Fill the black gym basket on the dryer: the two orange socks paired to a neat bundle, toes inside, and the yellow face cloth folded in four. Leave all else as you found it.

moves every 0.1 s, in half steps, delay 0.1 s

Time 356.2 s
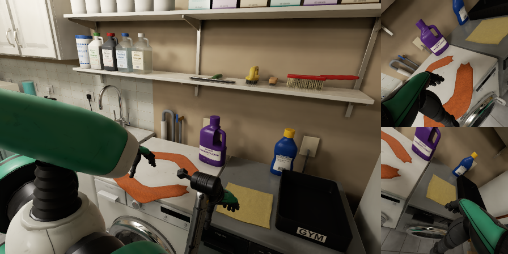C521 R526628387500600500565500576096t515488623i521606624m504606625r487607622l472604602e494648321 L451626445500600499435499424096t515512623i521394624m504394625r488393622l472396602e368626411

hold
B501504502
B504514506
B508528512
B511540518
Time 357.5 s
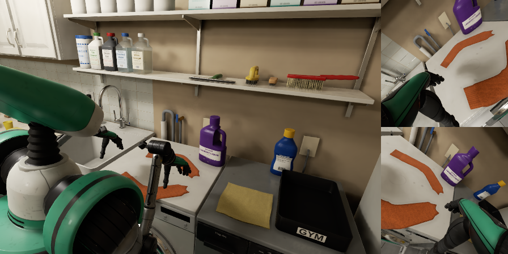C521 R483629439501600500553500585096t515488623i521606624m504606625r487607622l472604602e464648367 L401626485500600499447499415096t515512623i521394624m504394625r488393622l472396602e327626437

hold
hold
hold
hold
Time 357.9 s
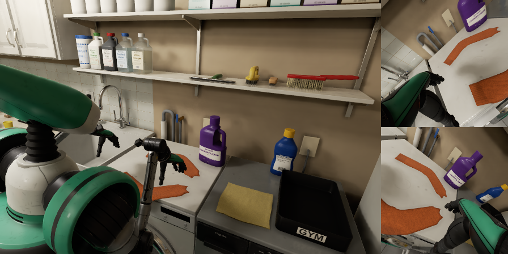C521 R481628441500600500552500586096t515488623i521606624m504606625r487607622l472604602e460648372 L398625486500600499448499415096t515512623i521394624m504394625r488393622l472396602e321626440

hold
hold
hold
hold
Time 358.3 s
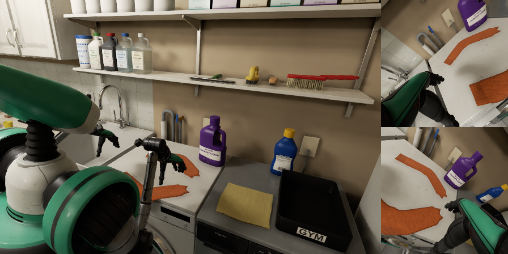C521 R480628442501600500552500586096t515488623i521606624m504606625r487607622l472604602e460648372 L398626487500600499448499415096t515512623i521394624m504394625r488393622l472396602e321626440

R502502502500498500500t500504501i500497501m500496500r500496500l500497502 L506502497500498500500t500497501i500503501m500504500r500504500l500503502
R503506508t500509501i500491501m500491500r500491500l500493504e516502496 L508508497t500491501i500509501m500509500r500510500l500507504
R503510510500496500500t500511501i500489501m500488500r500488500l500491504e525502493 L510512497500496500500t500488501i500511501m500512500r500512500l500509504
R506512511500494500500t500513500i500488500m500488500r500488500l501491504e525502491 L514512496500494500500t500488500i500512500m500512500r500512500l501509504
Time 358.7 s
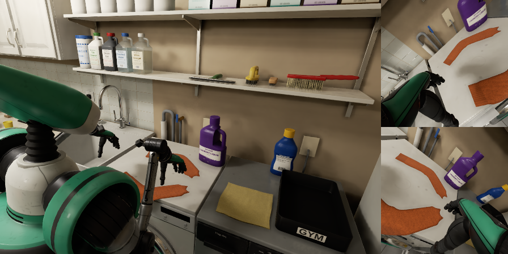C521 R481629443501600500551500586089t515495624i521598626m504600625r488600622l472599605e461648371 L399627486500600499449499414090t515506625i521402626m504400625r488401622l472401605e322626440

R508512513500494500500t500512500i500489500m500488500r500488500l501492503e521500491 L517514494500494500500t500489500i500511500m500512500r500512500l501508503
R510514515500494500500t500512500i500489500m500488500r500488500l500491502e519500491 L519516493500494500500t500488500i500511500m500512500r500512500l500509502
R508516517502492502500t500513500i500489500m500488500r500488500l500487501e521502491 L521518493500492500500t500487500i500511500m500512500r500512500l500512501
R508518517502492502500t500512500i500489500m500488500r500488500l500487500e521502491 L521520493500492500500t500488500i500511500m500512500r500512500l500513500
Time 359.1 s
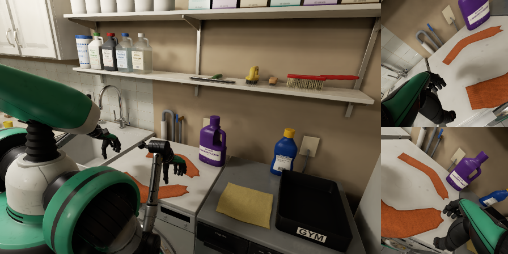C521 R482632446501600500546500589059t515510624i521584626m504584625r488584622l473587609e466648370 L403630485500600499453499412060t515491624i521416626m504416625r488416622l473413609e324627440

R510518517500492500500t500510500i500488500m500488500r500489500l500489500e521500493 L523522493502492500500t500490500i500512500m500512500r500511500l500512500
R511518519500492500500t500502500i500498500m500499500r500495500l500495500e521498493 L523520493502492500500t500492500i500505500m500505500r500505500l500505500
R509518519500492500500t501517496i500491498m500495498r500496500l500497500e523498493 L523520493500492500500t500498500i500505500m500504500r500504500l500503500
R509518519500492500500t500502500i500497500m500497500e523498491 L523522493500492500500t500497500i500502500
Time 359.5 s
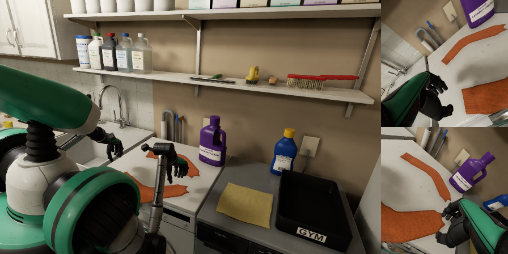C521 R484636450500600500541500591038t515520624i521574626m504574625r488573622l473574609e471648368 L408634483500600500458500409036t515479625i521427626m504428625r488427622l473426609e327629441

R511518519502492500500t500506499i500495499m500497500e523498491 L523522493500490500500t500495499i500505499m500503499
R511518519502492502500t501517495i500489497m500494499e521498493 L523522493500490500500t500499500i500501500m500501500
R510518517500492502500t500497501i500501500m500500501e521496493 L523522493500492500500
R511518519500492500500m500501501e522494495 L523520493502492500500t500501500
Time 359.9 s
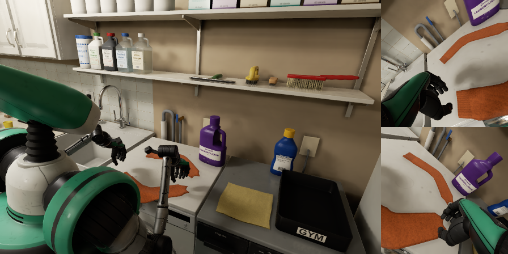C521 R486640454500600500536500593014t516536621i521563623m504568624r488571622l473573609e476647367 L413639482500600499465499406030t515476624i521431625m504430625r488429622l473427609e331632441

R509518519502492500500i500507502e522494495 L521520493502492500500i500499500
R508518517502492500500e522496495 L521520491500492500500
R508514515500492500500e522494495 L519518493500492500500
R508512513500494500500e522492497 L517516494500494500500
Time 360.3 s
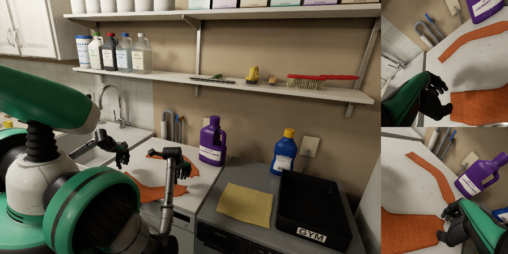C521 R488644458500600500530500595031t515524624i521570625m504570626r488571622l473573609e480646366 L417644480499600500470500405032t515476624i521430626m504430625r488429622l473427609e335634441

R506512511500494500500e520492495 L515514494500496498500
R506510511e520494495 L514512496500496498500
R503508510502496500500e520492495 L510510497500496500500
R503506506e518494496 L508508497500496500500
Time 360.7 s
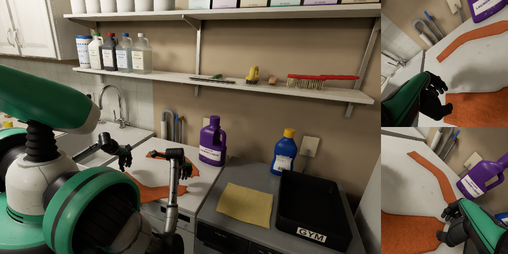C521 R490647460500600500526500596031t515524625i521570625m504570626r488571622l473573609e485644366 L420647479500600500474500404032t515476624i521430626m504430625r488429622l473427609e338636441

R502504502500498502500
hold
R500498500500500500500
hold
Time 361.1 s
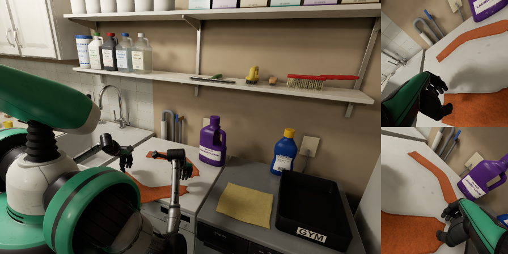C521 R490648461499600500525500597031t515524625i521570625m504570626r488571622l473573609e487644365 L421647479500600500475500403032t515476624i521430626m504430625r488429622l473427609e339636441

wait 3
R498498500
hold
hold
R500500500
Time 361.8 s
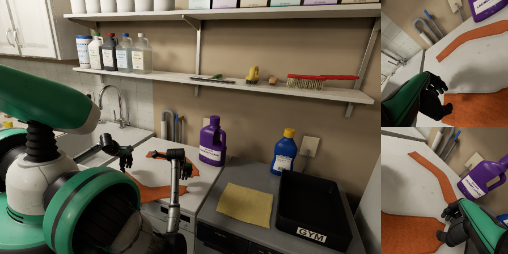C521 R490647461500600500525500597031t515524625i521570625m504570626r488571622l473573609e487644365 L421647479500600500475500403032t515476624i521430626m504430625r488429622l473427609e339636441

hold
R500510498 L502508498
R497526496500502500500 L502526498502502500500
R495538495 L501538496
R495540495502502500500 L501540496500502502500
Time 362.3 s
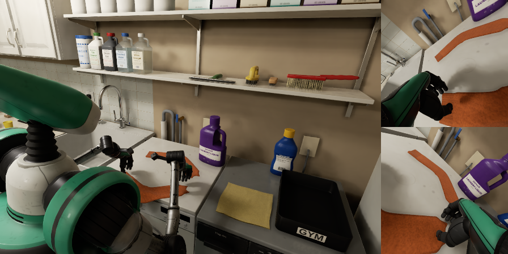C521 R490651460500600500526500597031t515524625i521570625m504570626r488571622l473573609e486644364 L421651479500600500474500403032t515476624i521430626m504430625r488429622l473427609e339637440

R497532494 L502530498
R500518498 L500520498
R500510500 L500510500
R500506500 L500506500
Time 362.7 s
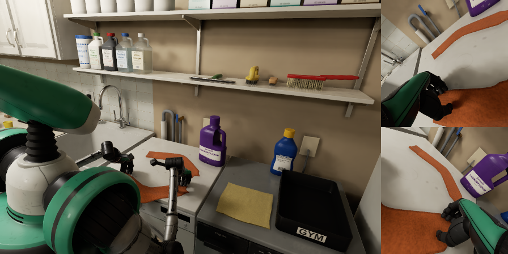C521 R489657460500600501526499596031t515523625i521570625m504570626r488571622l473573609e485647360 L422657478499600500473500404032t515476624i521430626m504430625r488429622l473427609e337638437

R500508498 L500506500
L500506500
R500508500 L500506500
hold
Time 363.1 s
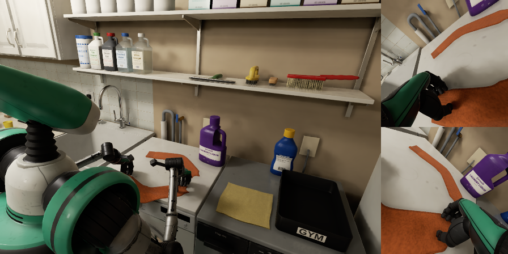C521 R489657460500600501526499596031t515524624i521570625m504570626r488571622l473573609e485647360 L422658478500600500473500404032t515476624i521430626m504430625r488429622l473427609e337638437

hold
Rt500504500i500497500m500497500r500497500l500497500 Lt500499501i500503500m500503500r500503500l500503500
R500508498t500506500i500495500m500495500r500495500l500495500 L500504498t500496501i500506500m500505500r500505500l500505500
R499508494i500495500m500495500r500495500l500495500 L499504496t500496500m500505500r500505500l500505500
R499506494t500505500i500495500m500495500r500495500l500495500 L497506496t500494500i500506500m500505500r500505500l500505500
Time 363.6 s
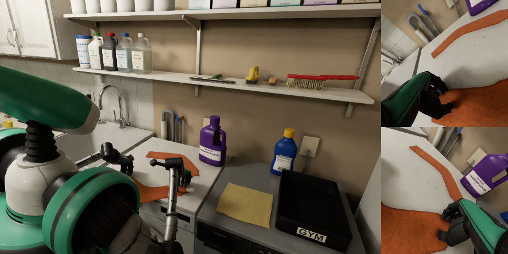C521 R489657459500600501526499596025t515526624i521567625m504567625r488567622l472570609e485647360 L422658478500600500473500404025t515474625i521434626m504434625r488433622l472430609e336638437

R499506494t500505500i500495500m500495500r500495500l500495500 L497506496502500500500t500495500i500506500m500505500r500505500l500505500
R499508496t500504500i500495500m500495500r500495500l500495500 L497506496i500506500m500505500r500505500l500505500
R499508496t500504500i500495500m500495500r500495500l500495500 L497506494500500500500t500495500i500506500m500505500r500505500l500505500
R499508494t500505500i500495500m500495500r500495500l500495500 L497508494t500495500i500506500m500505500r500505500l500505500
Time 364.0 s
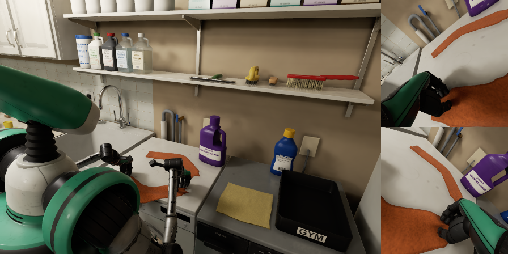C521 R488657458500600501526499596014t515531624i521561625m504560625r488561622l472563609e485647359 L421658477500600501473501404014t515469625i521441626m504440625r488439622l472437609e336638436

R499508494t500505500i500495500m500495500r500494500l500495500 L499506496t500495500i500506500m500505500r500505500l500505500
R499508494t500505500i500494500m500495500r500494500l500495500 L499506496t500495500i500507500m500505500r500505500l500505500
R499508496t500505500i500494500m500495500r500494500l500495500 L497506496t500495500i500507499m500505500r500505500l500505500
R499508496t500505500i500494500m500494500r500494500l500495500 L497506494t500495500i500507498m500505500r500505500l500505500
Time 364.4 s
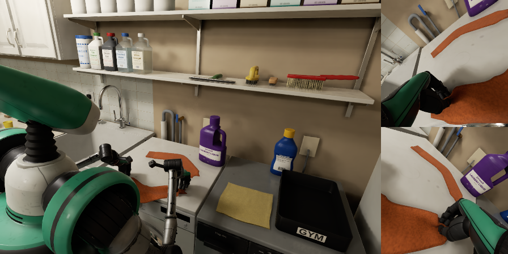C521 R488657457500600501526499596003t515537625i521554626m504555626r488554622l472557609e485648358 L421658475500600501473501404002t515463625i521447626m504446625r488446622l472443609e335639436

R499508494t500506500i500493499m500494500r500494500l500495500 L497508494t500494499m500505499r500506500l500505500
Rt500507500m500494499l500495500 Lt500498499i500503499m500506499r500505500l500505500
Rt501511497i499492497m500496498l500496500 L500508498t501488496i499508497m500504498l501504500
Rt503528488i498483493m501492495 Lt503471488i498517493m501508496
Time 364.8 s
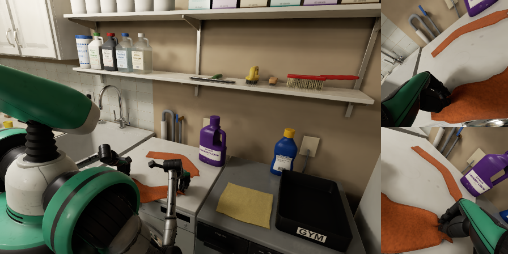C521 R488656456500600501526499596000t515539626i522552626m504551627r487547622l472551609e485648357 L420658475500600501473501404000t515463625i522448626m504449626r488452622l472449609e335639435

Rt506542475i496474487m502487492 Lt506457476i497525488m501511493
Rt507546471i498470485m502486492 Lt507454472i498528485m501513492
hold
Rt507541473
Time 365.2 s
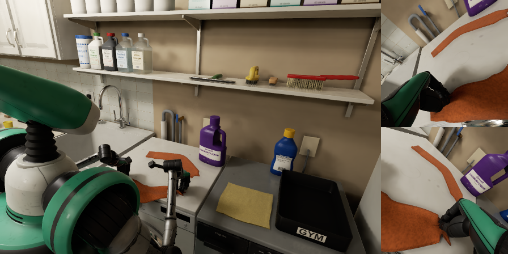C521 R488657456500600501526499596000t515544624i521551626m502549625r488547622l472549609e485648357 L420658474500600501473501404000t515460624i521448626m504448626r488453622l473451609e335639435

R500502502t506542473 L502502502
R505478507498500500500 L505480509
R508452515 L511452519
R515430524498502500500 L519432534498502500500
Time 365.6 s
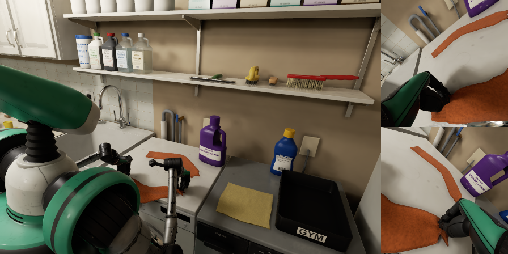C521 R488655457500600501526499596000t515544624i522551626m502549625r488547622l472549609e485647358 L421657475500600501473501404000t515459624i522448626m505446626r488453622l473451609e336639436

R518426532498504500500e528458559 L524426543498504500500
R521430540498508500500e536450558 L529426555500508500500
R526436543500510500500e529450555 L534434560500510498500
R526440545500512500500e531446550 L537440564500512498500
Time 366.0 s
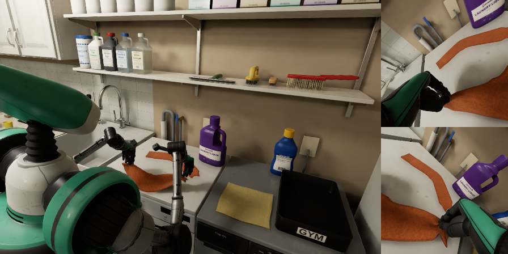C521 R493639464500600499530501595000t515544624i522551626m502549625r488547622l472549609e490639370 L427640486500600500470500405000t515457624i522447626m505446626r488453622l473451609e346635445

R526444547500512500500e530442546 L537442566500512500500t507459474i496529485
R529450549500512500500e530438542 L537446570500512500500
R531456550502512500500e519442540 L540454573502510500500m500517491
R531466552502512500500e513446539 L542464577502510498500
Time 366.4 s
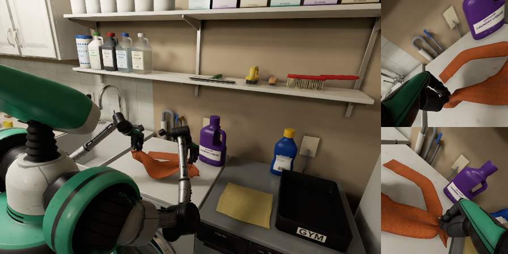C521 R498628474500600499538501592000t515544624i522551626m502549625r488547622l472549609e496627380 L435629500499600499461499408000t514456623i522447627m505445627r488453622l473451609e357628453

R529474555502512500500e513442535 L545474579502512498500
R532480556500512500500e516436530 L545482581502512500500
R533482554502512500500e508438531 L543482581502510500500
R530488546502510500500 L537486570502510498500
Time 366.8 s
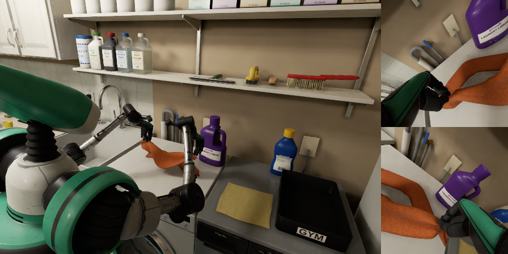C521 R505623486500600498546502589000t515544624i522551626m502549625r488547622l472549609e499614388 L444624517499600499454499411000t514455623i522447627m504445627r488453622l473451609e368618459

R521490538502508500500t507541473 L531488554502508498500
R511494523 L516496532t508461475
hold
hold
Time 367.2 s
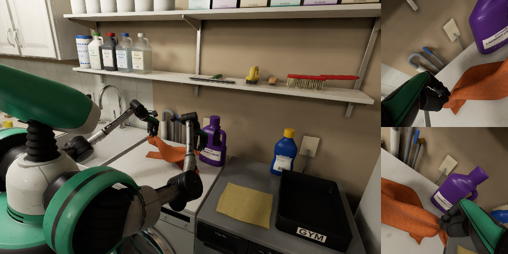C521 R509621492499600499550501586000t515544624i522551626m502549625r488547622l472549609e498606393 L450622526500600499450499413000t513455623i522447627m504445627r488453622l473451609e376610462

hold
hold
L500500500
hold
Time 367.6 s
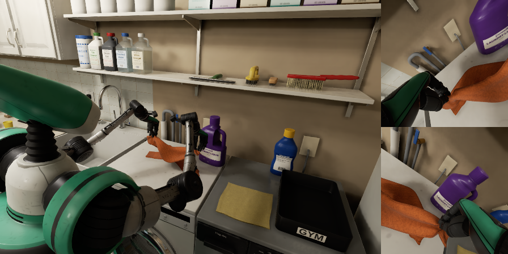C521 R509621492500600499550501586000t515544624i522551626m502549625r488547622l472549609e498606393 L449622526500600500450500413000t513455623i522447627m504445627r488453622l473451609e375611461

hold
L498498500
hold
hold
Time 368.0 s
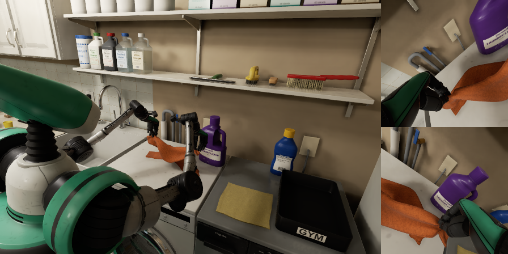C521 R509621493500600499550501586000t515544624i522551626m502549625r488547622l472549609e498606393 L449622527500600500450500413000t513455623i522447627m504445627r488453622l473451609e375611461

L500500500
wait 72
R500504498511500492500 L500506498511500494500
R498510498520500487500 L500512498522500487500
R496516497528500482500 L499516494528500484500
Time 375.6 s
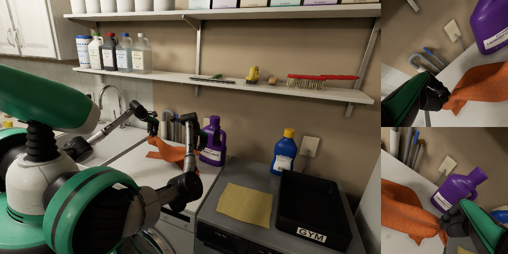C521 R509621493502600502550497586000t515544624i522551626m502549625r488547622l472549609e498608392 L450622527501600503450503413000t513455623i522447626m504445627r488453622l473451609e374612461

R494514497532500482500 L499516494530500482500
R496518497532500482500 L501518494532500482500
R496518497532500482500 L501518496532500482500
R496520497532500482500 L501520494532502482500
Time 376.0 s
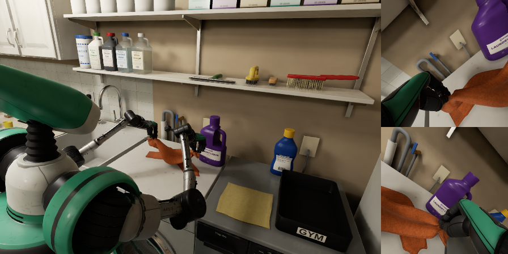C521 R509624493513597521548476584000t515544624i522551626m502549625r488547622l472549609e501619383 L450625527512597521452524416000t513455623i522447626m504445627r488453622l473451609e365623457

R495524495532500482500 L497526492532500482500
R490544487530500484500 L494546487530500482500
R483562478524500487500e494550440 L489564477524500485500
R475558461509500495500e497538446 L478560458509500495500
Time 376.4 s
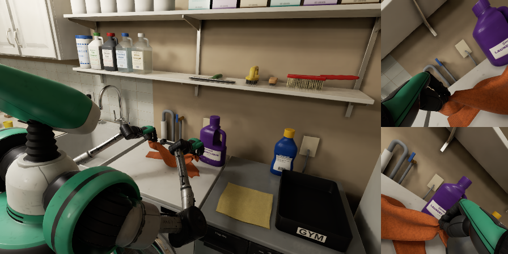C521 R508630492526586544543449574000t515545624i522551626m502549625r488547622l472549609e501629373 L450631526526586545457552426000t513455623i522447626m504445627r488453622l473451609e356632449

R468542444494500503500e502526453 L468542444494500503500
R463530434485500508500e505516461 L462530439485500510500
R463526434480500513500e506510471 L461528437478500513500
R468526440472500516500e506502481 L462526440472500516500e468490500
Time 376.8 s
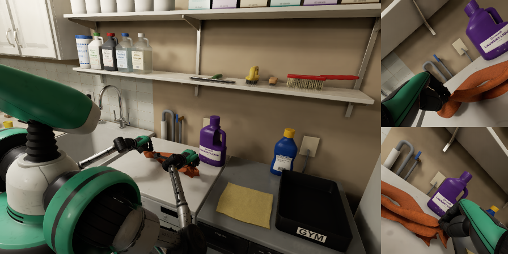C521 R502640482526586545543448574000t515545624i522551626m502549625r488547622l472549609e501635362 L444641515526586545457552426000t513455623i522447626m504445627r488453622l473451609e347638442

R472528443468500518500 L465528446468500518500
R473528445466500519500 L467528450466500521500
R473530447464500519500 L467530452466500521500
R478528455464500519500 L470530458466500521500
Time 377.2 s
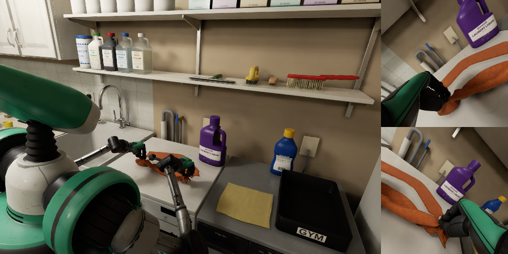C521 R496645470517594529547466582000t514545623i522551626m502549625r488547622l472549609e502636359 L437646504517594529453534418000t513455623i522447626m504445627r488453622l473451609e341636441

R481528460466500519500 L475530463466500521500
R481528466474500516500 L480528468472500516500
R484526472481500511500 L482526474481500511500
R492516483489500506500 L490518485489500508500
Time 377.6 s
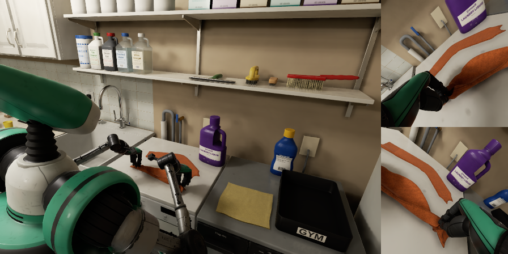C521 R490653459503600505550495586000t514545623i522551626m502549625r488547622l472549609e501637359 L430654494503600505450506414000t513454623i522447626m504445627r488453622l473451609e342636442

L495506495
hold
hold
hold
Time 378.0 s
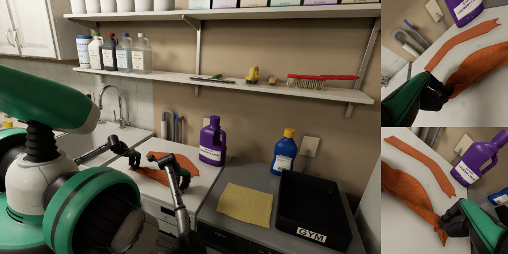C521 R489655457500600500550500587000t514545623i522551626m502549625r488547622l472549609e501637359 L429656491500600500450500413000t512454623i522447626m504445627r488453622l473451609e341636442

hold
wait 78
R503490504515500492500
R503482506532500482500
R505478505539500477500
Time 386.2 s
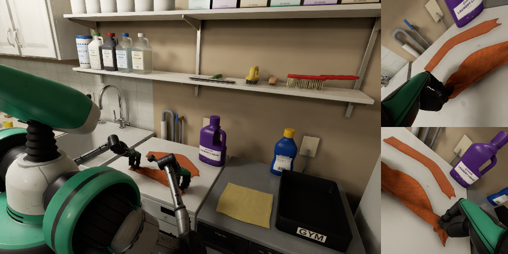C521 R489654458502600504550496586000t514545623i522551626m502549625r488547622l472549609e501637358 L429656492500600500450500413000t512454623i522447626m504445627r488453622l473451609e341636442

R505476507543500476500e508506453
R505478507543500476500e506506453
R505484507543500476500e498510454
R505488507543500476500e492514457
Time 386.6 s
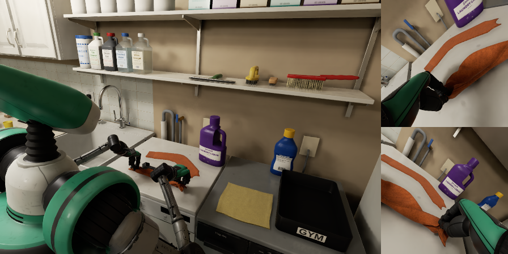C521 R491649460517594529547466581000t514545623i522550626m502549625r488547622l472549609e502639349 L429656491500600500450500413000t512454623i522447626m504445627r488453622l473451609e341636442

R503492508545500474500e487516459
R503498504545500474500e481518460 L500498500
R500506498541500476500
R490524483530500482500
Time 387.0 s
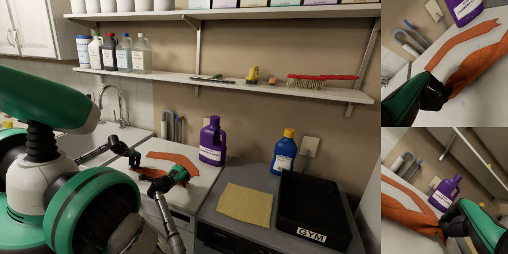C521 R492646463532576556538435566000t514545623i522550626m502549625r488547622l472549609e500642340 L429656491500600500450500413000t512454623i522447626m504445627r488453622l473451609e342636442

R480536470517500490500
R474536459502500500500
R474524459495500505500e498498470
R484512472
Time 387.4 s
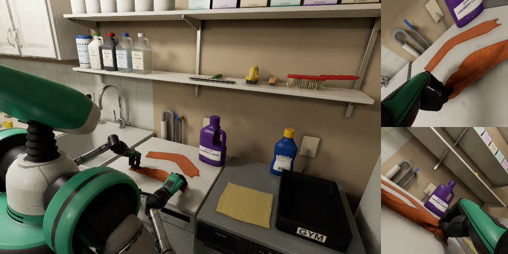C521 R489652458539562568531421554000t514545623i522550626m502549625r488547622l472549609e495645332 L429656491500600500450500413000t512454623i522447626m504445628r488453622l473451609e342636442

R497504490496502501500
R500500500
hold
hold
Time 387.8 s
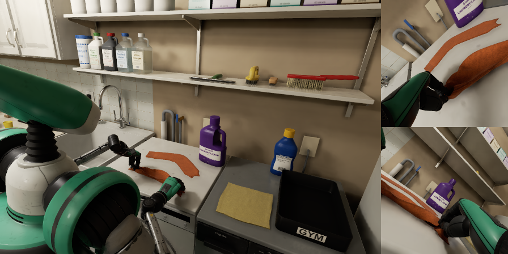C521 R487653454539564566532423556000t514545623i522550626m502549625r488547622l472549609e496644330 L429656491500600500450500413000t512454622i522447626m504445628r488453622l473451609e342636442

hold
hold
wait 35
R503484504513500494500
R505470507524500487500
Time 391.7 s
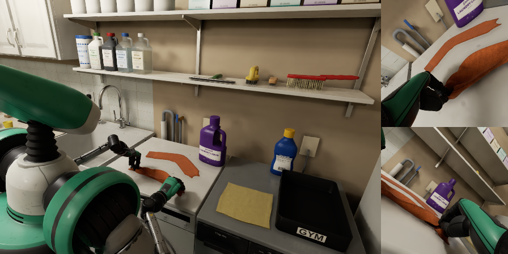C521 R487653454539565566532424556000t514545623i522550626m502549625r488547622l472549609e496644330 L429656491500600500450500413000t512454622i522447626m504444628r488453622l473451609e342636442

R505466507532500482500
R505470505534500479500
R500478500534500479500e501500506
R495486493534500481500
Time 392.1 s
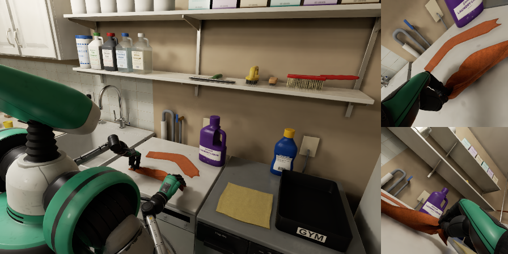C521 R488646456545545577523411539000t514545623i522550626m502549625r488547622l472549609e494645330 L429656491500600500450500413000t512454622i522447626m504444628r488453622l473451609e342636442

R490496483526500484500
R485504476519500489500
R489504481
hold
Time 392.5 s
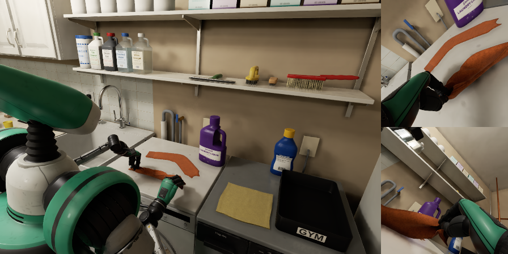C521 R486644453549524584512403521000t514545623i522550626m502549625r488547622l472549609e494645330 L429656492500600500450500413000t512454622i522447626m504444628r488453622l473451609e342636442

hold
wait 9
Rt508540474i496474486
Rt506534480i497478489m503490495r500503500l500502500 Lt508468481i496524488m501515492r500497500l499498500
Rt503510494i499495497m502504499r500508500l498511501 L500500498t505490494i498503498m501502496r500492500l498490501
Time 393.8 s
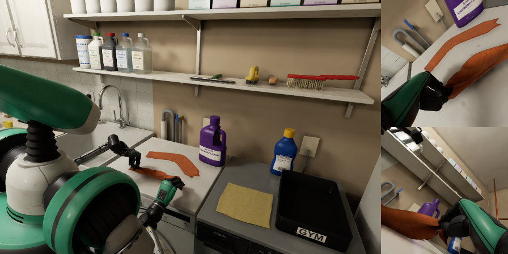C521 R486644452549523584512403519000t514545623i522550626m502549625r488547622l472549609e494645329 L429656491500600500450500413000t512454622i522447626m503444628r488453622l473451609e342636442

R500500498t501486500i500516501m501517500r499519500l499522501 Lt503516501i499487499m501487499r499482500l499483501
Rt501477501i500520500m501518500r498520500l500518500 Lt503524502i499482499m502487499r500481500l500480500
Rt502474502i499520499m502518500r500514500 Lt504527503i499481499m501485499r500488500l501487499
Rt500486501i499510499m501509500r501508500l502506499 Lt501514501i500490500m500493499r500491500l501492499
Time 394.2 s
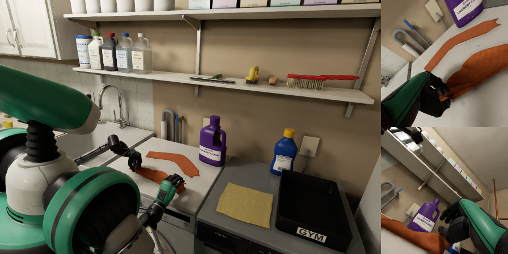C521 R486644452549523584512403519021t515530624i522566626m503566625r486566622l471569610e494645329 L429656491500600500450500413023t515471624i521434625m504433626r487434622l472432610e342636442

Rt500496500i499503500 Lt500504500i500498500m500498499
Rt500501500 Lt500499500r500497500
Ri500499500m500499500l500501500 Ll500499500
R500498498 L498500498t500499500
R497498494 L495500495
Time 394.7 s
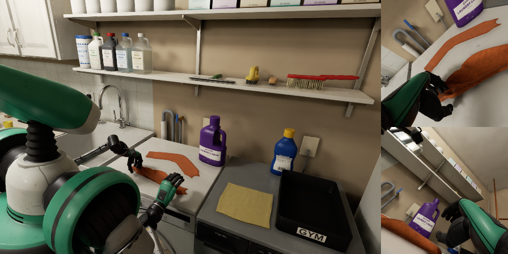C521 R486644452549523584512403519035t515522624i521572626m504572625r487572622l473574609e494645329 L429656491500600500450500413035t515478624i521428625m504429625r487428622l472427609e342636442

R495500491 L495498491
R492500487 L492498487
R490498483 L492498483
R487496480 L489498479
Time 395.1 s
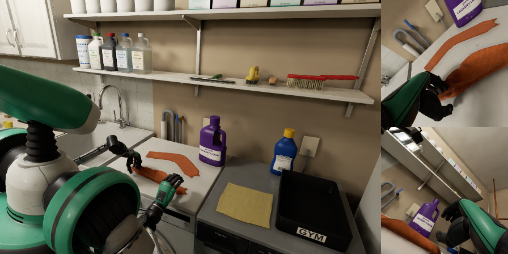C521 R485644451549523584512403520034t515522624i521571625m504571625r487572622l473574609e494645328 L428656490500600500450500413035t515478624i521428625m504429625r487428622l472426609e340636441

R485496476 L487496476
R484498472 L484496474
R484498472 L482498472
R484496472 L484496472
